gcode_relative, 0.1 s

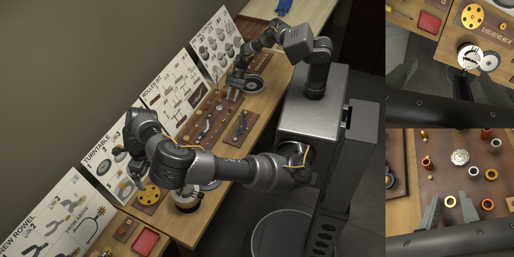R 486 -470 877, 11 63 -77, 99 -17 0, 34. L 549 315 1230, 0 0 -100, 0 -100 0, 110. Base. Camera 34 868 2261, 32 -58 -75, -93 -36 -12

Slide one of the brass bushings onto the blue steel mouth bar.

T1 G91 G1 X0.0 Y0.0 Z0.0 A0.0 B0.0 C0.0 S1.9
